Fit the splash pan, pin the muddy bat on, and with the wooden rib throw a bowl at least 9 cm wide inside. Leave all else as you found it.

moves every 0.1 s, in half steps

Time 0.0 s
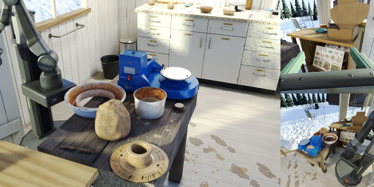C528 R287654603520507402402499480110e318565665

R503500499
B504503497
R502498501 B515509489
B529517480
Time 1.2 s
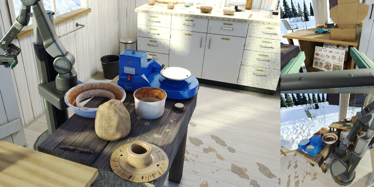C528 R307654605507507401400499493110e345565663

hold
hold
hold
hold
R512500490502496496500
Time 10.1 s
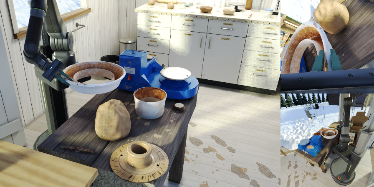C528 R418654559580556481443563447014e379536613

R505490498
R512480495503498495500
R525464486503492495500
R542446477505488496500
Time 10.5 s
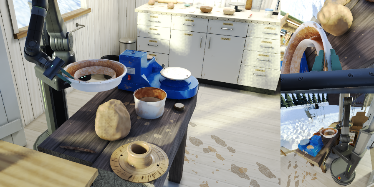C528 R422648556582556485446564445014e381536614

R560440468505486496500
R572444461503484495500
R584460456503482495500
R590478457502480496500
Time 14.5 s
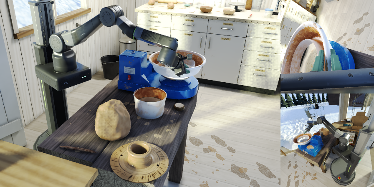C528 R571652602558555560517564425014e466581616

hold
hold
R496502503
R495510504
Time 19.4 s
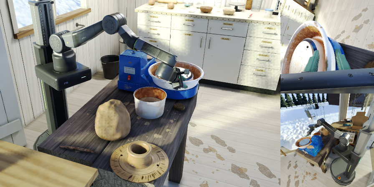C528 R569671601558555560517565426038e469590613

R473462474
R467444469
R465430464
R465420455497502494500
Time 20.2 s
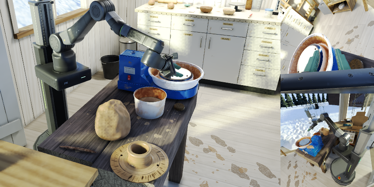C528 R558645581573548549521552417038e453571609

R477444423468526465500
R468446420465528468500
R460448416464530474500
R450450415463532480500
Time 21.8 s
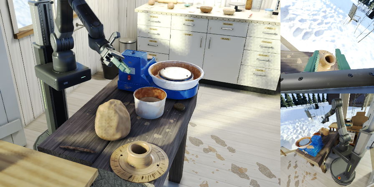C528 R488621524562538431453448429038e410536622

R445506501494512515500
R462506503497508510500
R462504503497508510500
R464504504497508510500
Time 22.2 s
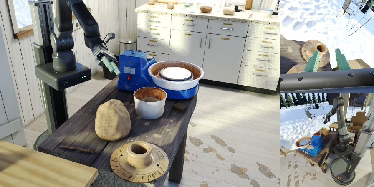C528 R478622524552541425453441434038e407534625

R464504504497508510500
R450504505499510515500e477492509
R415510512499516524500e467486519
R386514519501522532500
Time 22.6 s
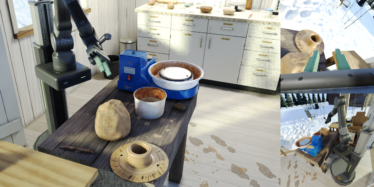C528 R465624525540546421455435439038e402532628

R381520533503522538500
R382522540506520537500
R384524545510518537500
R386524553513518536500
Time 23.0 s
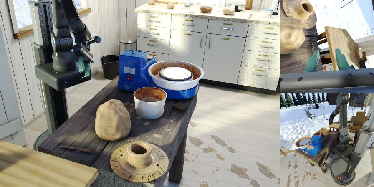C528 R440629532514557419466426442038e396528636

R391524561515516535500
R400524565518514534540
R411524566520512531540
R427518557518508525540
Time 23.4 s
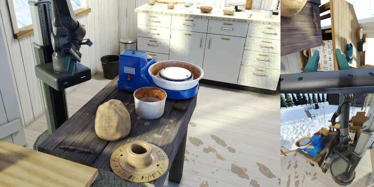C528 R418634546491567427477427436038e390526644

R452512540511506517540
R472508524506504510540
R490502511504502505534
hold
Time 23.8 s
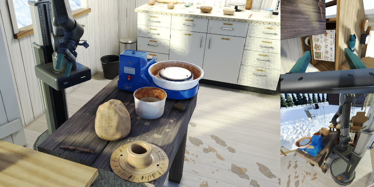C528 R411636552482571432482429432093e389525647

hold
R500500500
hold
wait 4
R504500502
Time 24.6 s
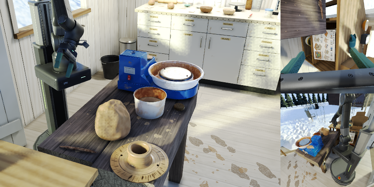C528 R411636552482571432482430431110e389525647

hold
hold
hold
B499501499
B496504496
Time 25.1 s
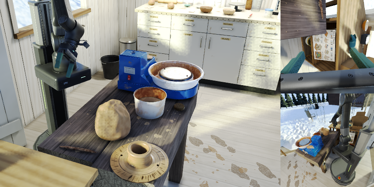C528 R411636552482571432482430431110e389526647

B491509491
B485516485
B480522480
B475527475
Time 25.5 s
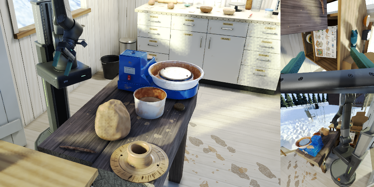C528 R406636559479571433479430432110e388526655

B470531470
B466536465
B463541461
B461544458
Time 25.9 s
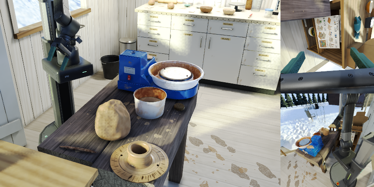C528 R395636577473571435472430435110e387526674

B458547456
B455550454
B454552452
B453553450
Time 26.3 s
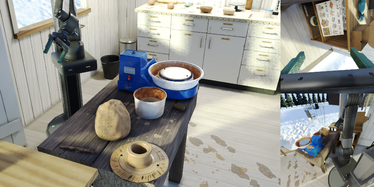C528 R384636603464571440463430439110e389526701

B453553450
B453553450
B454552451
B455550452
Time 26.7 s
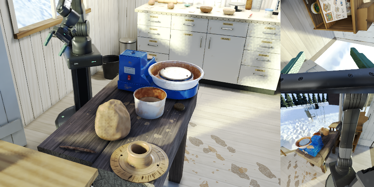C528 R376636633455571446454430446110e396526729

B457548455
R500500500 B459545458
B462542461
B466537464
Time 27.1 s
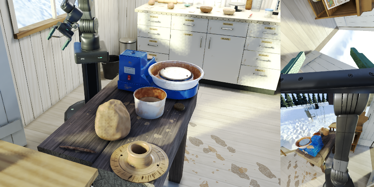C528 R372636660449571452448430452110e405526752

B470533468
B474528473
B478523478
B483517484
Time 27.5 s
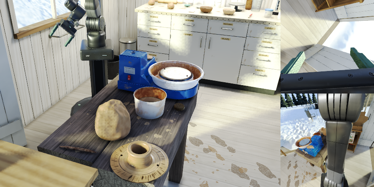C528 R372636677445571456444429457110e412526766

B489511489
B495506494
B498504497
B497508496
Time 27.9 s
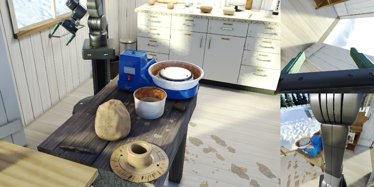C528 R372636681444571458443430458110e414526770

B493516492
B490525487
B487532483
B484539479
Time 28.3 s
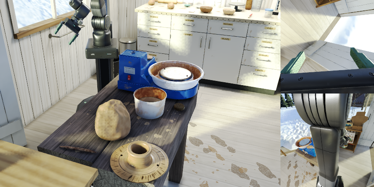C528 R377636688442571460441430460110e422526775

B482546476
B480552473
B478556471
B477560468
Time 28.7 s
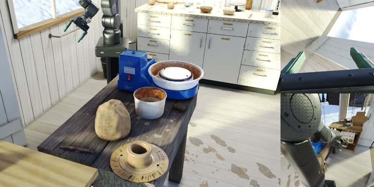C528 R389636702439571465438430465110e441526785

B476563467
B475564466
B475565465
B475565465
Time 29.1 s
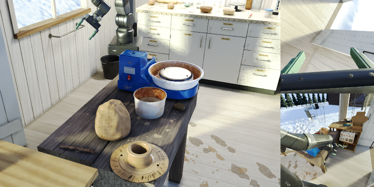C528 R405636719436571471435430471110e466526796

B476564466
B477561468
B478558470
B479553472
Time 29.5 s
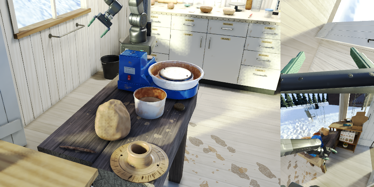C528 R423636733433571477433430478110e491526804

B481548475
B484541478
B487535481
B489527485
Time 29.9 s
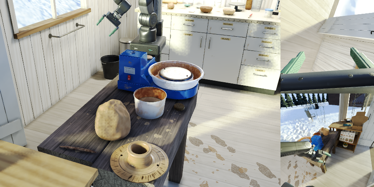C528 R437636742432571482431429482110e509526808

B492520490
B495511494
B498505497
B499505498
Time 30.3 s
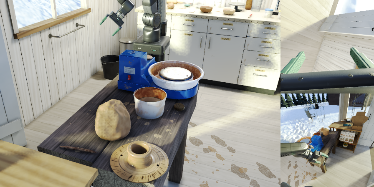C528 R441636745431571484431429484110e514526809

B499510496
B498518492
B496526489
B495533487
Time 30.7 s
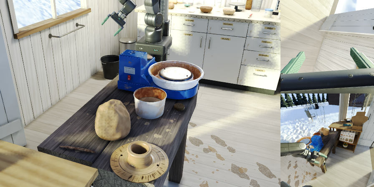C528 R445636746431571485430430485110e521526808

B495538484
B495543481
B494549479
B493554477
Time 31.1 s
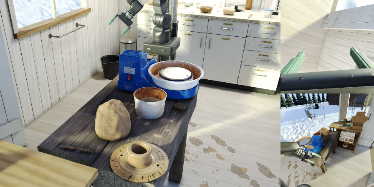C528 R459636747431571489430430489110e538526806

B493559475
B493562474
B492566473
B492568471
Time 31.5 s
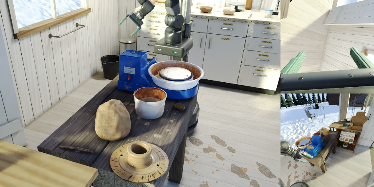C528 R479636748430571494429430495110e562526800

B492570470
B492571470
B492572469
B492572469
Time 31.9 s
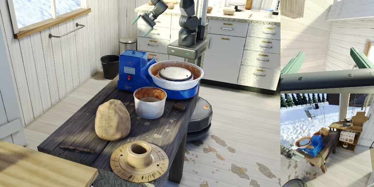C528 R501636747430571501429430501110e589526791

B492571470
B492570471
B492568471
B492565472
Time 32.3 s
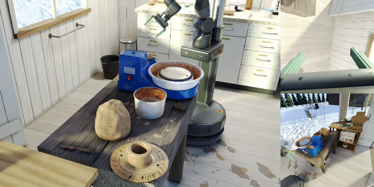C528 R524636744430571507429430508110e614526780

B492561474
B493557476
B494552478
B494547480
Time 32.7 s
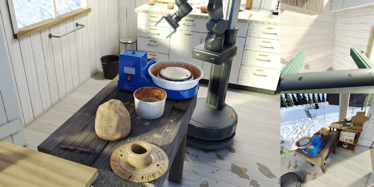C528 R542636740431571512430429513110e635526769

B495542482
B495536485
B496529488
B497523490
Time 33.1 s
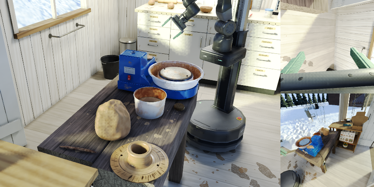C528 R553636736431571516431429516110e648526762

B498516493
B499509496
B500504498
B501506497
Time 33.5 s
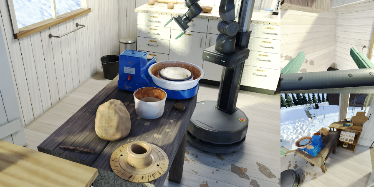C528 R556636736432571517431430517110e651526759

B502514495
B503523492
B504531488
B506539485
